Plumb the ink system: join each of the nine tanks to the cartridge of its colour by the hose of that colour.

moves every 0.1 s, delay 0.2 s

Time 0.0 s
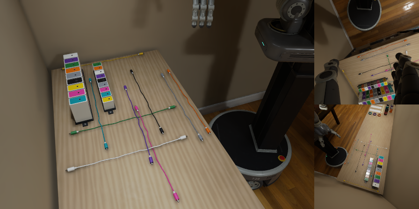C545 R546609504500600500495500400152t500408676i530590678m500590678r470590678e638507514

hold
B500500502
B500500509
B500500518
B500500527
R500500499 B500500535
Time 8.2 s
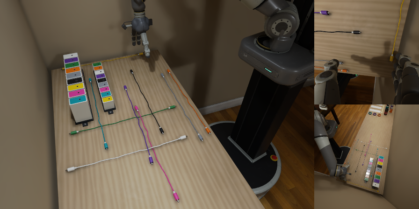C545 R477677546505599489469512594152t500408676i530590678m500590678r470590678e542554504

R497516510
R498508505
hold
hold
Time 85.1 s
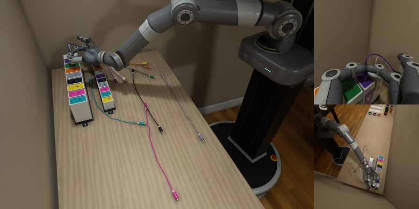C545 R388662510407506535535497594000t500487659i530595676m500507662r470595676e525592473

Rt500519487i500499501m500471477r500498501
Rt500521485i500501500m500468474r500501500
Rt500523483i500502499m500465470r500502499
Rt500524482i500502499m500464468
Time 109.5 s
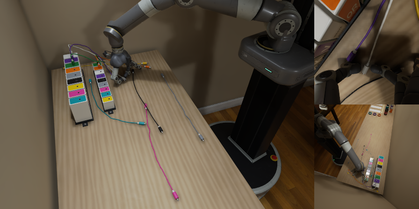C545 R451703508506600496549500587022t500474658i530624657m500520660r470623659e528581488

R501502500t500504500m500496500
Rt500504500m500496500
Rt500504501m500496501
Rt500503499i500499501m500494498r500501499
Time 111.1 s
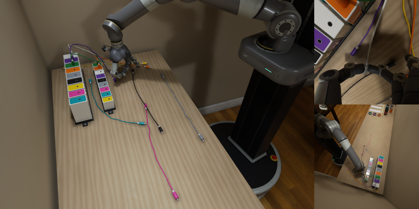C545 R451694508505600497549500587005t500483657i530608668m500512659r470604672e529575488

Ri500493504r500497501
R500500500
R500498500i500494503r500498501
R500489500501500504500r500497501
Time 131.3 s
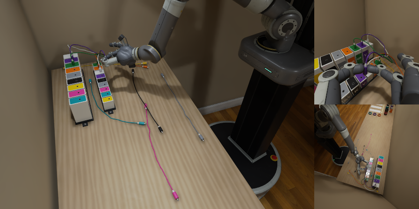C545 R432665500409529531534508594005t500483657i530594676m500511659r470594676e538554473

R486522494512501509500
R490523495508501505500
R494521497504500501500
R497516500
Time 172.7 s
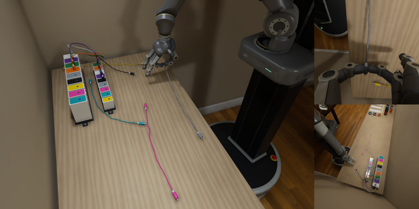C545 R506683513497600507406499466005t500483657i530598675m500511659r470596676e560533502

R495459503497516506500
R495463503496517506500
R494467503496516507500
R494469503497516508500
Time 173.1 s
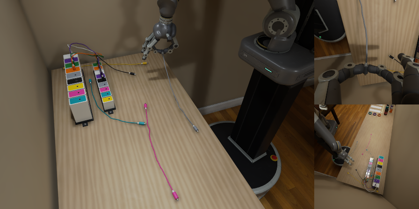C545 R504663514490599504401490487005t500483657i530595676m500511659r470594676e574522500

R495470503497516508500
R494470503497516508500
R494471503497516508500
R494472503497516508500
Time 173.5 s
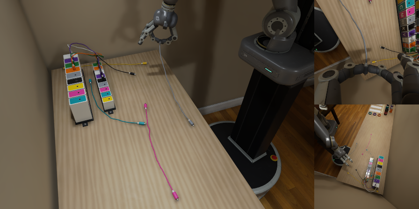C545 R501649516479598503403478512005t500483657i530595676m500511659r470594676e585516496

R494472502497515508500
R494472502496515508500
R493472503496516508500
R491472503497516508500
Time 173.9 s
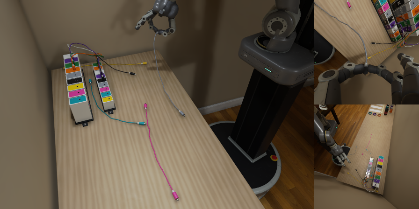C545 R498637517468594505412468536005t500483657i530595676m500511659r470594676e594511490

R488472502497515507500
R485473503496516507500
R483475503496516508500
R479479502496515508500
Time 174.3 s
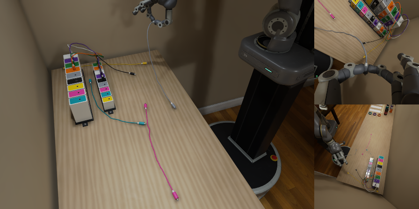C545 R494625518460591509426462555005t500483657i530595676m500511659r470594676e601509485

R475484502495515508500
R472492501495514508500
R471498501495513508500
R472504500495513509500
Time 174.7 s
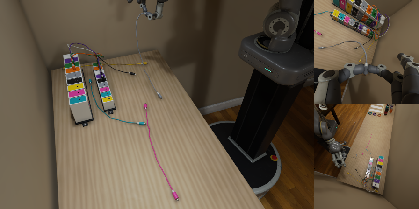C545 R483616519451586513449459576005t500483657i530595676m500511659r470594676e601509484

R473508499494513510500e483506505
R473511499494512511500e482507505
R474512500493512511500
R475512499492512512500
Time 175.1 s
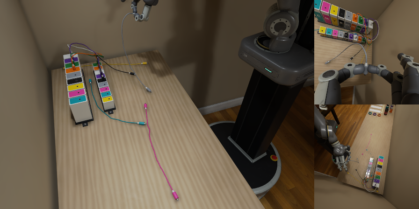C545 R470618519443580516471461588005t500483657i530595676m500511659r470594676e593511486

R477512500492511513500
R479513501492510513500
R481514501492509513500
R483515497492509514500
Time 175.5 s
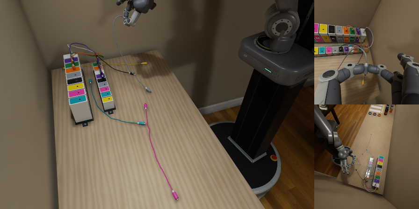C545 R459623519433572518493470595005t500483657i530595676m500511659r470594676e584515486

R484514493491509514500
R485511490491508514500
R485510489491508514500
R485510488491507514500
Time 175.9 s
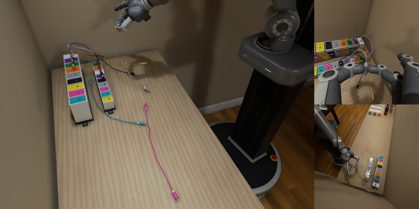C545 R451628517422560519511484598005t500483657i530595676m500511659r470594676e576519488

R484509488490507514500
R485508488490507514500
R485508487490507514500
R484508487490506513500
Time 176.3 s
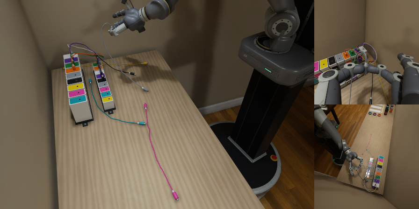C545 R444632512413545520524503597005t500483657i530595676m500511659r470594676e568524490

R484508487489506513500e477519502
R484509488489506513500
R483509486489506513500
R482508487489506513500
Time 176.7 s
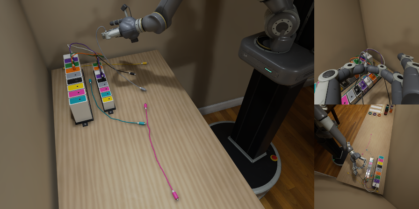C545 R437636506408532523531524592005t500483657i530595676m500511659r470594676e558532492

R481509485489506513500
R476512481492506513500
R470515476496506513500
R468516474504505508500
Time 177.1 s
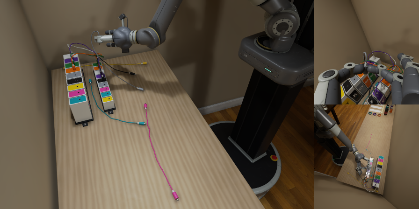C545 R428639500406518528533545583005t500483657i530595676m500511659r470594676e548542493

R470514476512503502500
R475511481516500498500
R480511485517499495500
R482513487517499493500
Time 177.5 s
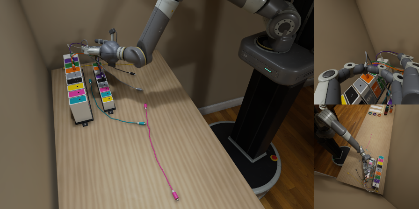C545 R415646489406506534534541585005t500483657i530595676m500511659r470594676e535559485

R482515486517499493500
R482520486517499493500
R482524486516499494500
R485523488511499496500
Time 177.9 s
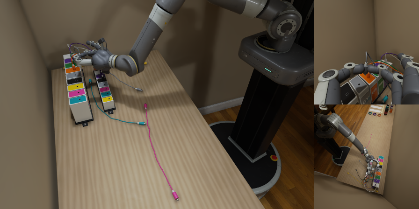C545 R406652483406506535535514593005t500483657i530595676m500511659r470594676e530569477

R489520491506499497500t500521487m500467476
R492514494
R495510496
R498506498
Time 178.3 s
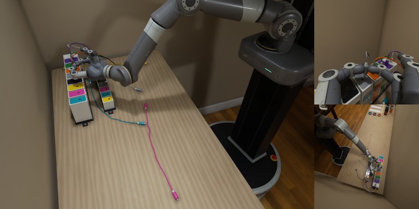C545 R400662479406506534534498594005t500483657i530595676m500511659r470594676e527581471

Rm500466474
R500499500
hold
hold
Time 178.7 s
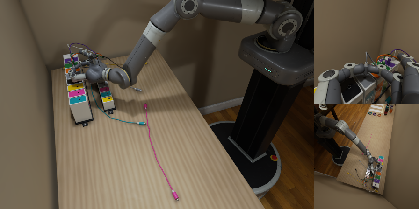C545 R399664478406506534534498594004t500483657i530595676m500511659r470594676e526584470

hold
R499502500
R499505500500500501500
R499506500
R500505500
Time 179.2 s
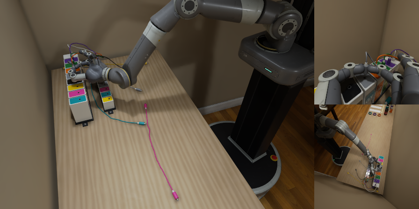C545 R399664478406506534534498594004t500483657i530595676m500511659r470594676e526584470

R500505500
R500506499
R500507499
R500509500
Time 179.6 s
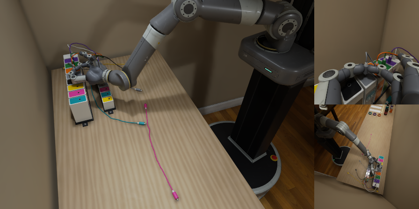C545 R399666478406506534534498594004t500483657i530595676m500511659r470594676e525587470

R500513500
R500517500
R500520500
R501524500
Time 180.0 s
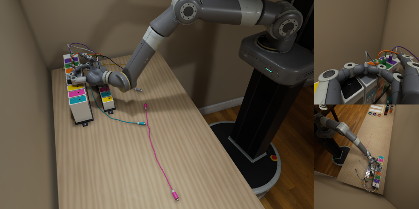C545 R398668478406505534534498594004t500483657i530595676m500511659r470594676e525589469

hold
R500517500
R500510500
R500503500
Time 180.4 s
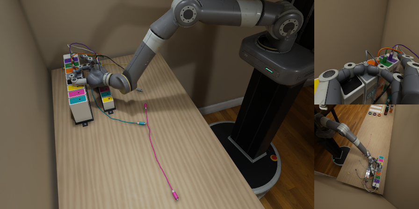C545 R399670478406504534534498594004t500484657i530595676m500511659r470594676e525592469

R500502501
hold
hold
R499502500t500519488i500503499m500470477r500503499
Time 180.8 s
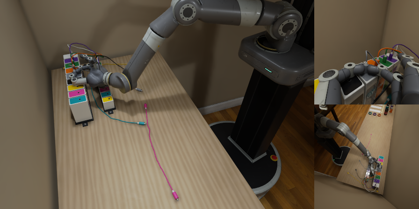C545 R399669478406506534534498594004t500483657i530595676m500511659r470594676e525590469

Rt500506495i500514493m500487490r500513493
Rt500492502i500521487m500509499r500524485
Rt500486502i500522486m500517501r500521487
R500501500t500485502i500516489m500519502r500517488
Rt500487501i500510492m500512501r500514489
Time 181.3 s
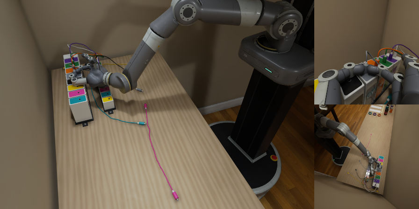C545 R399669478406505534534498594007t500482656i530607670m500513658r470607670e525590469

Rt500490500m500504500r500512489
Rt500498500r500509491
Rt500502500m500499500r500505495
Rt500504500r500502498
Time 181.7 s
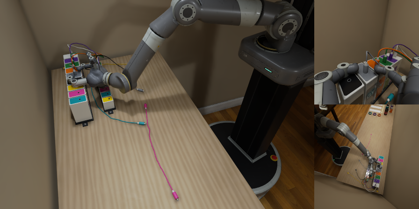C545 R398670478406506534534498594040t500467658i530624658m500529660r470627655e525590469

Rr500499501
Rt500503500r500497503
Rr500497503
Rr500497503
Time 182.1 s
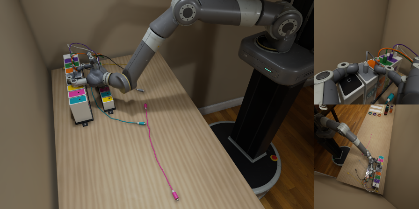C545 R398670478406506534534498594037t500469658i530625657m500529660r470630652e525590469

hold
Rr500498502
R500499500r500498502
hold
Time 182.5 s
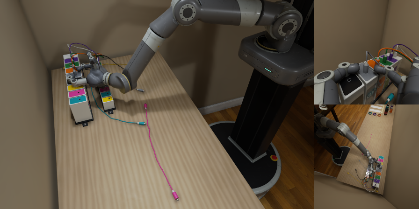C545 R399670478406506534534498594035t500470658i530625657m500529660r470626656e525590469

R505498497t500499500
R512496492499500499500
R516492485496500497500
R517489478492501494500
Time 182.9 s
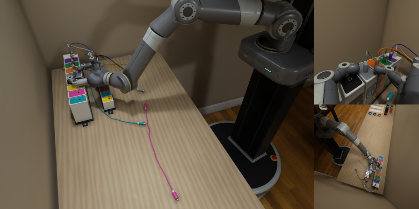C545 R400669477406506534534498594035t500470658i530625657m500529660r470624657e525589469

R516488475488502491500
R514488475486502489500
R513487478486501488500r500501499
R515486480486501488500
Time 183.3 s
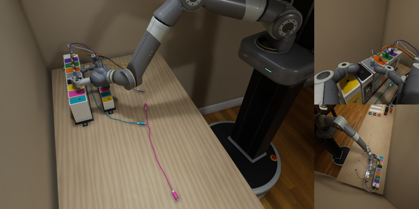C545 R407665467408520533535508593036t500469658i530625657m500529660r470624658e528576468

R518484485486499488500
R522482492487496488500
R527481503489493489500e525458528
R534481511492489490500e529458536
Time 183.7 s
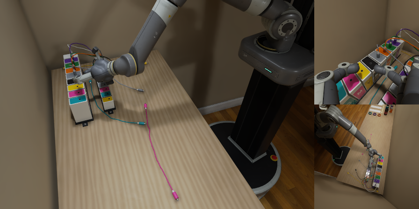C545 R415659459413543526537521591036t500469658i530625657m500529660r470625657e535560470

R537488517493487490500e530464541
R537500519492488490500
R532511518490489489500
R526517515489491488500
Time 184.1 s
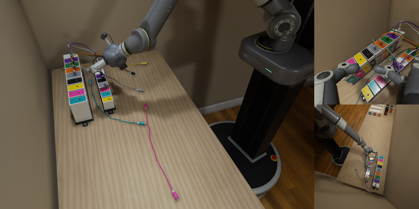C545 R428653462417556509527526592036t500469658i530625657m500529660r470625657e546542484

R522518514488494487500
R520518513488496486500
R518517512489497485500
R517517512491498485500
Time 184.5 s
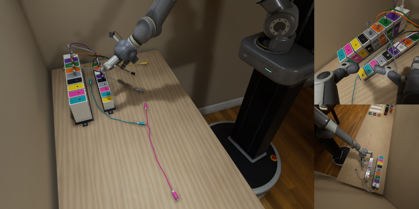C545 R442660469430570487522538590036t500469658i530625657m500529660r470625657e553539501

R517517511493499484500
R517516510495499484500
R516515509498500483500
R516515509500501482500
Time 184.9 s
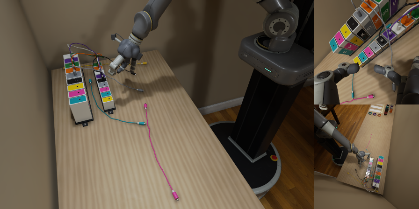C545 R450668473448582476530544585036t500469658i530625657m500529660r470625657e553540503

R516515508503501482500
R516516508506501482500
R515517508507502483500
R516518507508502483500
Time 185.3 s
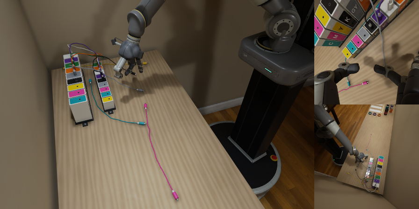C545 R457674477468592476540536585036t500469658i530625657m500529660r470625657e549540490

R516520508509503484500
R517523508510503484500
R518525508508502487500
R517526508505501492500
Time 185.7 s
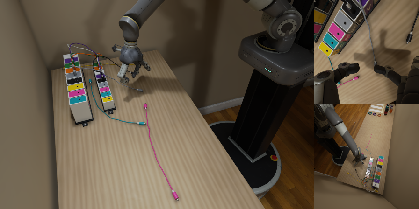C545 R465682480492599488549515586036t500469658i530625657m500529660r470625657e542547477

R515523508503501496500
R511516505
R506509502
R503503501
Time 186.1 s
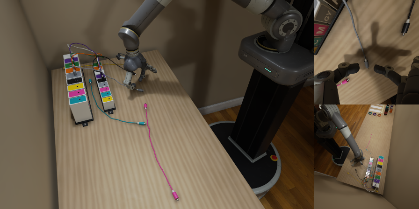C545 R473693484505600496553500585036t500469658i530625657m500529660r470625657e538554472

hold
hold
hold
R502509498500493500500t500505500m500495500e497504506
R504517496500486500500
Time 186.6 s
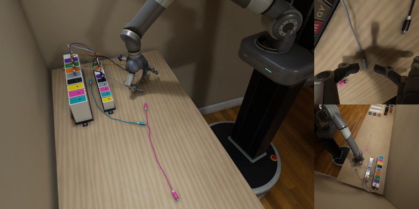C545 R474695485505600496553500585036t500469658i530625657m500529660r470625657e537555472

R504518496500485500500m500495500
R503514497500486500500t500503500m500495500
R502509499500491500500m500495500
R500505500t500503500m500495500
